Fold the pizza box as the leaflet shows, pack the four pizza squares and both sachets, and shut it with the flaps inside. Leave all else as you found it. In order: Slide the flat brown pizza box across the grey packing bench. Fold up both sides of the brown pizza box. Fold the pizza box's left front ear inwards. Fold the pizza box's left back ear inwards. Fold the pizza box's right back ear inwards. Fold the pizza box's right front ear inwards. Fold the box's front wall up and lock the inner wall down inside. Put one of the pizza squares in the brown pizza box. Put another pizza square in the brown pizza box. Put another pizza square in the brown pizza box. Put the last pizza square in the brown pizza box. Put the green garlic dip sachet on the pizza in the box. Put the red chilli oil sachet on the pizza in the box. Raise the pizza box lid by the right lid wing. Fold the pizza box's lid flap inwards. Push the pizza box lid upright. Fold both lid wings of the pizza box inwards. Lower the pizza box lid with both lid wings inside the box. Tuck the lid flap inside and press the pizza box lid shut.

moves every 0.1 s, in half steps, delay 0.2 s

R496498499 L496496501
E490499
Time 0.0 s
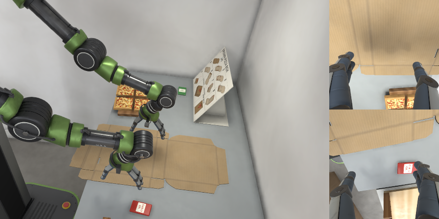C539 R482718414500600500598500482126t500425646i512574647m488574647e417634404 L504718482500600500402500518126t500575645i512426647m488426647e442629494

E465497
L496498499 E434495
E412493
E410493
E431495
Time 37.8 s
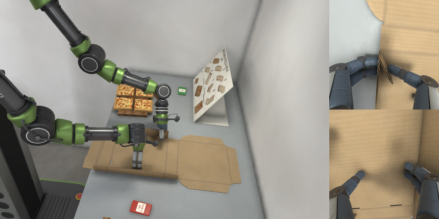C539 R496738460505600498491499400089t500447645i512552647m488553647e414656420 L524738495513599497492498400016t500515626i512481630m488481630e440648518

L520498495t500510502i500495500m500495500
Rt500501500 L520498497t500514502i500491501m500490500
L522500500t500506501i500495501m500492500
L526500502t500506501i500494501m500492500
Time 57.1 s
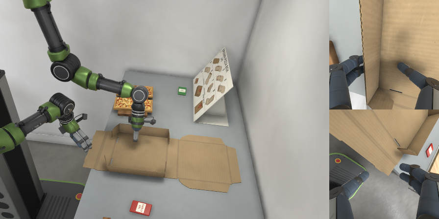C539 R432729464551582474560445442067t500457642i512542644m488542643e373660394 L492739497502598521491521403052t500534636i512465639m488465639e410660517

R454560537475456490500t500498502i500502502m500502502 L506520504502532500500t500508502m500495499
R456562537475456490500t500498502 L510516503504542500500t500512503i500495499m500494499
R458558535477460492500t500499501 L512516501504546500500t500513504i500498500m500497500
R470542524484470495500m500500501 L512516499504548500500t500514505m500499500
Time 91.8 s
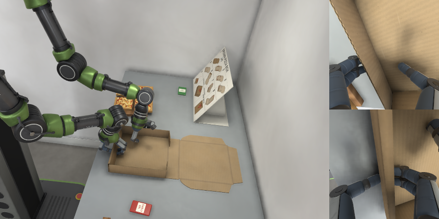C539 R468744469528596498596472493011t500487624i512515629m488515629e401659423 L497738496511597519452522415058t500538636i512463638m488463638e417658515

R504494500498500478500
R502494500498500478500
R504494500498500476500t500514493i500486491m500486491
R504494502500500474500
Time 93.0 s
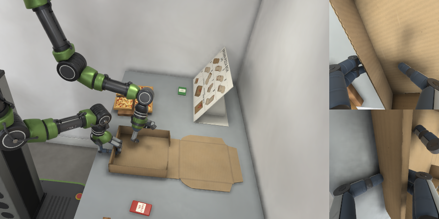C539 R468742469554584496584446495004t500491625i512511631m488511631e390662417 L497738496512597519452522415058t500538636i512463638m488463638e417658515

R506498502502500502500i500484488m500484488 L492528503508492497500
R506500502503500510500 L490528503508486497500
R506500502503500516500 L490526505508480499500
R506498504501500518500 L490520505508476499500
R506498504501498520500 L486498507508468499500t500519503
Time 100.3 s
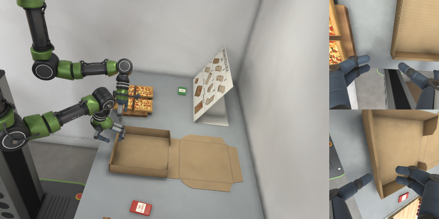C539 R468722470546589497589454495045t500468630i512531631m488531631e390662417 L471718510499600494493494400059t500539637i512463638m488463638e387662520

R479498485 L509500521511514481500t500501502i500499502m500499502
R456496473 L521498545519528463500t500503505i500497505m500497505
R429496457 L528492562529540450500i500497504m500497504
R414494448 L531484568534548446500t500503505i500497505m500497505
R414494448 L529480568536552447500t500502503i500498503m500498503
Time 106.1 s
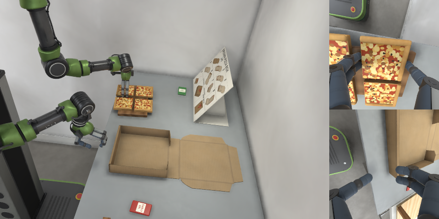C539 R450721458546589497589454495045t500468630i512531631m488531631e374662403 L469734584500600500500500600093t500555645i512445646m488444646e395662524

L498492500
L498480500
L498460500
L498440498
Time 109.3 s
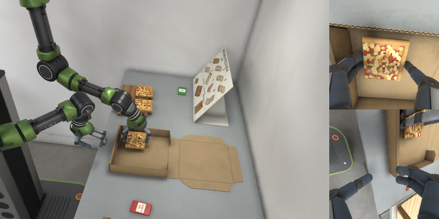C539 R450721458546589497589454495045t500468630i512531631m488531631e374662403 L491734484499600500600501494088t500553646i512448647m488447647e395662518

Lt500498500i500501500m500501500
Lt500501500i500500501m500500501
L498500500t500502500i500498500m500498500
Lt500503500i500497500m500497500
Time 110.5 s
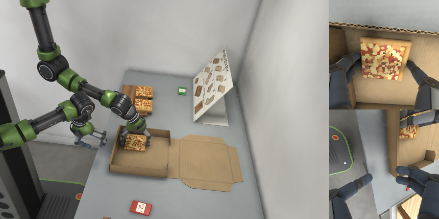C539 R450721458546589497589454495045t500468630i512531631m488531631e374662403 L490738484499600500600501494105t500561646i512439647m488439647e395662518

L498484500502500528500t500499500i500501500m500501500
L492488501502500524500t500496500i500503500m500502500
L488490501501500516500m500502500
L484496501t500496500i500503500m500503500
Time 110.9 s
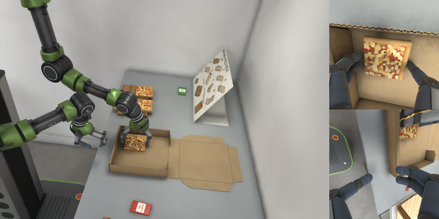C539 R450721458546589497589454495045t500468630i512531631m488531631e374662403 L490736485485599501599515494101t500560646i512441647m488441647e403661515

L482498501t500496500i500503500m500503500
L484500501t500496500i500503500m500503500
L488498501t500496500i500504500m500503500
L494494500t500501500i500501500m500501500
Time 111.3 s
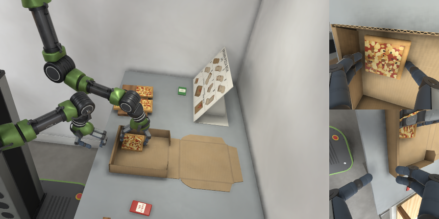C539 R450721458546589497589454495045t500468630i512531631m488531631e374662403 L488735485479598501598521494095t500556646i512444647m488444647e403661515

L500486500t500504500i500497500m500498500
L506474500500500498500
L506470500500500496500
hold
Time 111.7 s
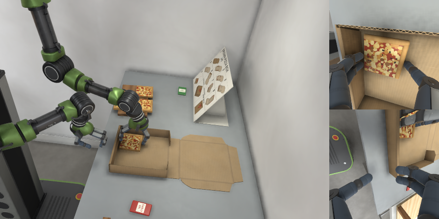C539 R450721458546589497589454495045t500468630i512531631m488531631e374662403 L487734485479598501598521494094t500556646i512445647m488445647e402661516

L500488500
hold
hold
hold
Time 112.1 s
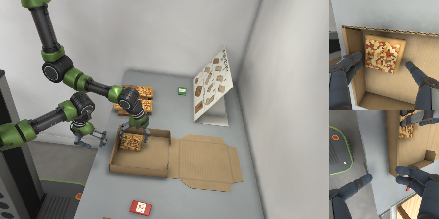C539 R450721458546589497589454495045t500468630i512531631m488531631e374662403 L488731485481598501598519494097t500557646i512443647m488444647e401662516

R479498487 L500472500
R456496473 L498444502500498500500t500501500
R429494457 L493422519502488498500
R414492450 L485420539502474498500t500502500i500499500m500498500
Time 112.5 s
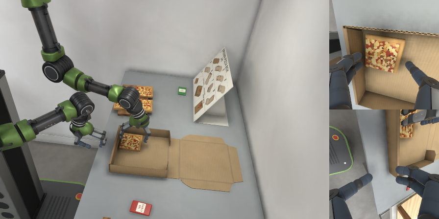C539 R448720457546589497589454495045t500468630i512531631m488531631e372661401 L488728485481598501598519494097t500558646i512443647m488443647e401662516

R414492450 L477442568504454496500
R425494455 L472468588506440496500t500502500i500498500
R450496469 L469490602508430493500
L469500606508428493500i500498500m500498500
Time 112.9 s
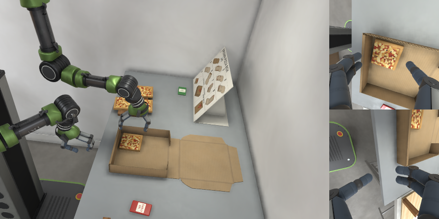C539 R435719449546589497589454495045t500468630i512531631m488531631e361658391 L486717493483599499598517514100t500559646i512442647m488442647e396662518

L469502608508426493500t500501500
L467504608508426493500t500502500i500498500
L467504607508426493500
L467504607508428493500i500498500m500498500
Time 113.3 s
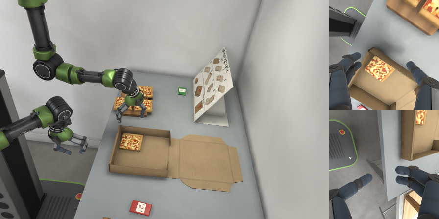C539 R432719447546589497589454495045t500468630i512531631m488531631e359657388 L481718510488599496584513552103t500561646i512440647m488440647e388662521

L467504607510428493500
L467504607510426493500t500502500i500498500
L465504607510426493500
L467504607508426493500m500498500
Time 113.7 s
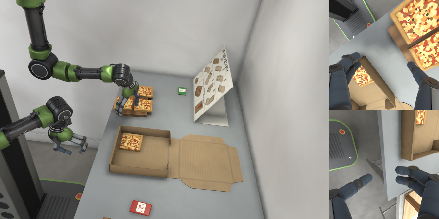C539 R431719447546589497589454495045t500468630i512531631m488531631e359657388 L476718527493600496557507582106t500562646i512439647m488439647e384662521

L467504607508428493500
L469506604508430493500
L472520586508440495500
L478534564506456498500
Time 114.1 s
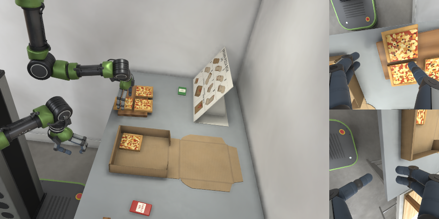C539 R432719447546589497589454495045t500468630i512531631m488531631e359657388 L471719544499600497520503598109t500564646i512438647m488437647e383662520

L487532537504474498500
hold
hold
hold
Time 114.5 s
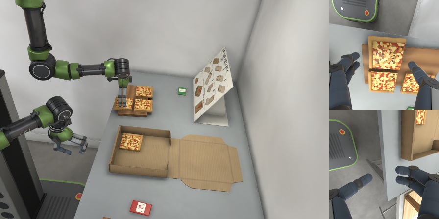C539 R432719447546589497589454495045t500468630i512531631m488531631e359657388 L469724553500600499500501600109t500564646i512438647m488437647e384662519

hold
L500516500
L500534500
L500542500
L498542498
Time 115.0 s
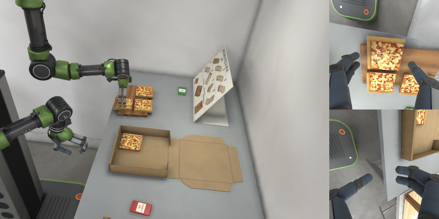C539 R432719447546589497589454495045t500468630i512531631m488531631e359657388 L469725553501600500500500600109t500564646i512438647m488437647e384662519

L498536498
L498532498
L498522500
hold
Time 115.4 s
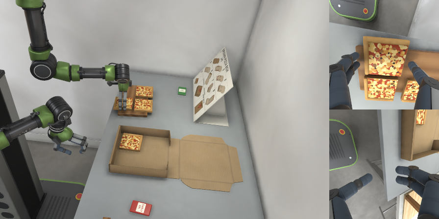C539 R432719447546589497589454495045t500468630i512531631m488531631e359657388 L469732553500600500500500600109t500564646i512438647m488437647e385662519

hold
Lt500497500i500503500m500502500
Lt500489500i500511500m500510500
Lt500489500
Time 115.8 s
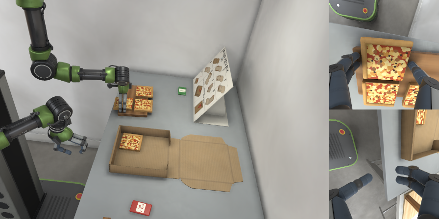C539 R432719447546589497589454495045t500468630i512531631m488531631e359657388 L469734553501600500500500600109t500564646i512438647m488437647e385662519

Lt500489500i500511500m500510500
Lt500499500i500501500m500499500
Lt500496500i500503500m500501500
hold
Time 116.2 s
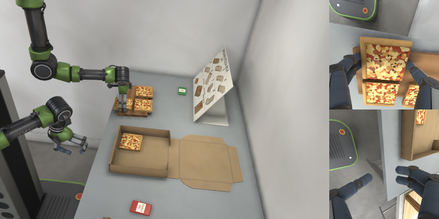C539 R432719447546589497589454495045t500468630i512531631m488531631e359657388 L469734553501600500500500600095t500557645i512444647m488444647e385662519

Lt500495500i500504500m500503500
Li500505500m500504500
Li500506500m500505500
Lt500495501
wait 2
L498486500
L498470500
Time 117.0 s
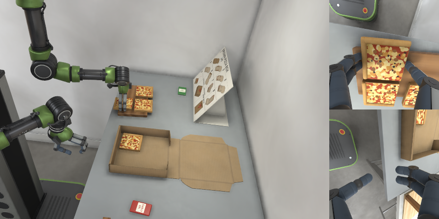C539 R432719447546589497589454495045t500468630i512531631m488531631e359657388 L469734553501600500500500600092t500555646i512446646m488445647e385662519

L498448498
L499436492500502500500
L506432464500516500500t500496500i500505501
L513440431500534502500
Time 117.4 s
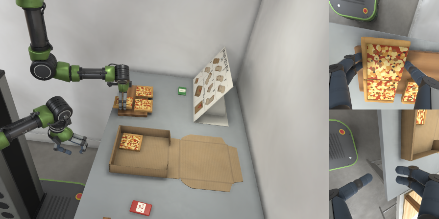C539 R432719447546589497589454495045t500468630i512531631m488531631e359657388 L469729553501600500500500600090t500554646i512446646m488446647e384662519

L521460398500550502500
L526478380500560500500
L527492370500564500500
L527496368498564500500t500496500i500505500m500503500
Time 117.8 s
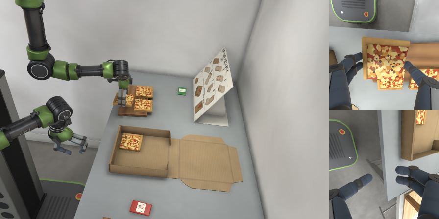C539 R432719447546589497589454495045t500468630i512531631m488531631e359657388 L471721542500600500518500598089t500553646i512447647m488446647e382662520

L527498366498566500500
L527500366498566500500
L527500366498566500500
L527500366498566500500
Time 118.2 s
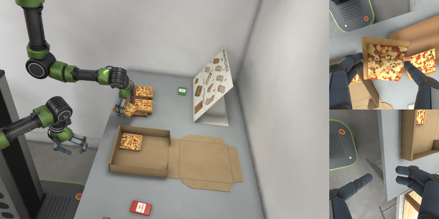C539 R432719447546589497589454495045t500468630i512531631m488531631e359657388 L476720521500600501551499586088t500553646i512448647m488447647e382662522

L527498366498566500500
L527500366498566500500
L529500364498566498500t500495500i500505500m500504500
L529500364498566498500
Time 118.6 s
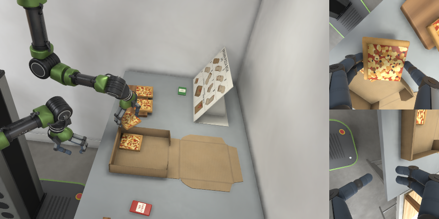C539 R432719447546589497589454495045t500468630i512531631m488531631e359657388 L480720500500600501579500562087t500552646i512448647m488447647e388662521

L529498364498566498500
L527498366498566500500
L527498368498566500500
L527504374498562500500
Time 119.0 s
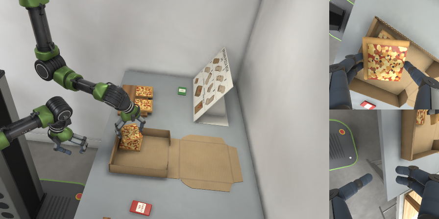C539 R432719447546589497589454495045t500468630i512531631m488531631e359657388 L485720478500600501596499530086t500552645i512449647m488448646e395662517

L521524402498548500500
L512548437498530500500
L504564470498516500500
L499568490
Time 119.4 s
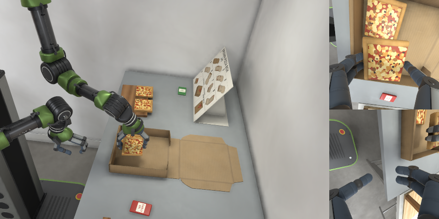C539 R432719447546589497589454495045t500468630i512531631m488531631e359657388 L489722459500600501600500498085t500551645i512449646m488449646e403661510

L496558498
L494548502
L494540502
L494534502
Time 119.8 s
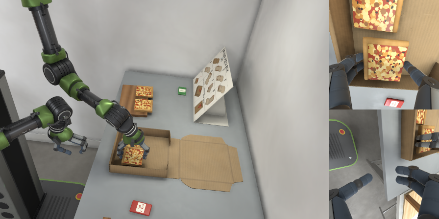C539 R432719447546589497589454495045t500468630i512531631m488531631e359657388 L489732457500600501600500493085t500551645i512449646m488449646e404661509

L496524500
Lt500497500i500503500m500502500
Lt500499500i500501500m500501500
Lt500501500i500499500m500499500
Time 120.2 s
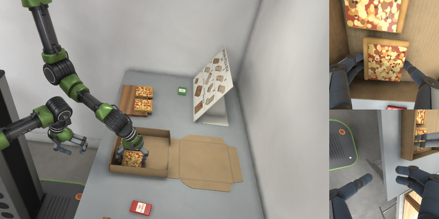C539 R432719447546589497589454495045t500468630i512531631m488531631e359657388 L489738457500600500600500494085t500551645i512449646m488449646e405660509

L498498502t500502500i500498500m500498500
Lt500504500i500496500m500496500
Lt500505500i500495500m500495500
Lt500509500i500492500m500492500
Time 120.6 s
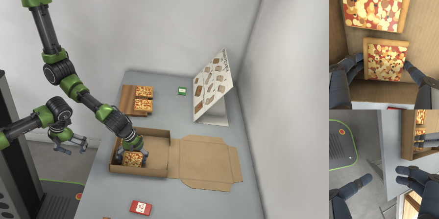C539 R432719447546589497589454495045t500468630i512531631m488531631e359657388 L489738457500600500600500494088t500552645i512448646m488448646e405660509

hold
hold
hold
L498498500
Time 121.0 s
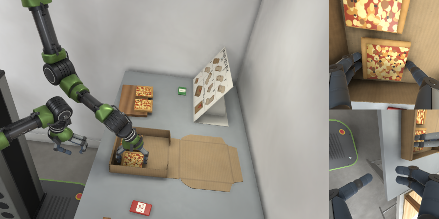C539 R432719447546589497589454495045t500468630i512531631m488531631e359657388 L489738457500600500600500494104t500561645i512440647m488440647e405660509

L498494500499500510500
L498488500499500518500t500498500i500501500m500501500
L500484500502500526500t500499500
L500484500502500530500t500497500i500503500m500503500
L496486500502500526500t500496501m500503501
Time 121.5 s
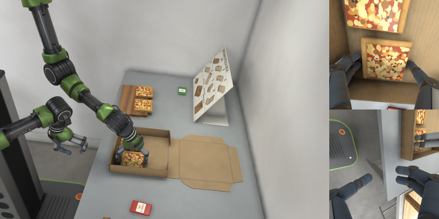C539 R432719447546589497589454495045t500468630i512531631m488531631e359657388 L488737457494600500600506494105t500561645i512440647m488439646e407660507

L492488501501500520500t500496500i500503500m500504500
L486494503
L482496503500500506500t500496500i500503500m500503500
L482498503t500495500i500504500m500504500
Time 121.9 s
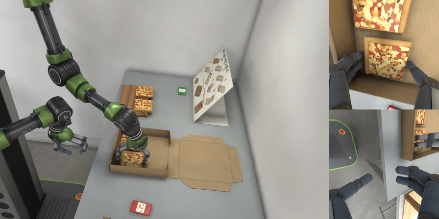C539 R432719447546589497589454495045t500468630i512531631m488531631e359657388 L488735457481598501598519494098t500558646i512442647m488443647e412658505

L484498503t500495501i500505501
L492496501t500501500i500501500m500499500
L496492500t500505500i500497500m500496500
L504480500500500498500
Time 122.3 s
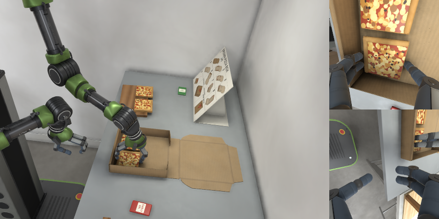C539 R431719447546589497589454495045t500468630i512531631m488531631e359657388 L485735457479598501598521494089t500553646i512447647m488447647e410659506

L506470500500500496500m500498500
L506474502
L502484502
L500494502
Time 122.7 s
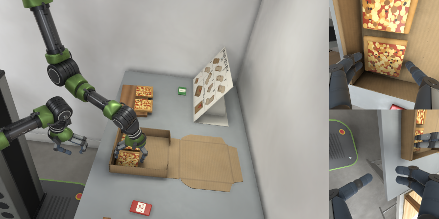C539 R432719447546589497589454495045t500468630i512531631m488531631e359657388 L486732457480598501598520494098t500558646i512444647m488443647e410659506

hold
hold
hold
L498468500
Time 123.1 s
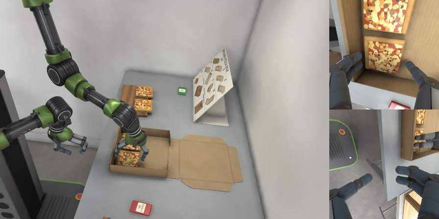C539 R432719447546589497589454495045t500468630i512531631m488531631e359657388 L486731457481598501598519494098t500558646i512443647m488443647e410659506

L498440506500498500500
L500420532502488498500
L503422568502476498500t500501500i500499500m500499500
L508444614504458496500
L512470650506446496500t500502500i500498500m500498500
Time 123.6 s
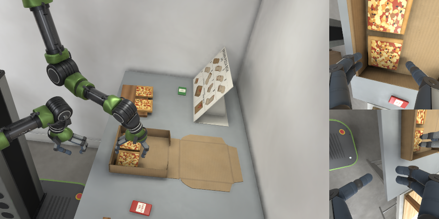C539 R432719447546589497589454495045t500468630i512531631m488531631e359657388 L487722459481598501598519497098t500558646i512443647m488443647e408660508

L514490671506438496500t500501500
L512500680508434493500t500501500i500498500m500498500
L513502682508432493500
L513504682508432493500t500502500i500498500m500498500
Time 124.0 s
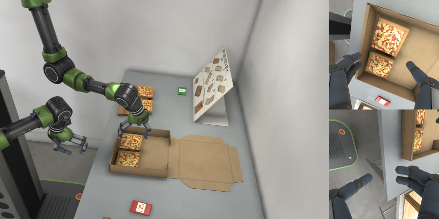C539 R432719447546589497589454495045t500468630i512531631m488531631e359657388 L489717482484599497595516525101t500560646i512442647m488442647e402661515

L513504682508432493500
L513504682508432493500i500498500
L513504682510432493500
L513504682510434493500t500501500m500498500
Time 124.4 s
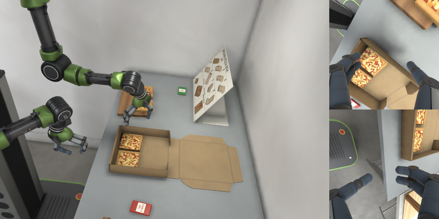C539 R432719447546589497589454495045t500468630i512531631m488531631e359657388 L491718511489599495580512559104t500561646i512440647m488440647e399662519

L515504681510434493500
L515504681510434493500t500502500i500498500
L515504681510432493500
L513504682508432493500m500499500
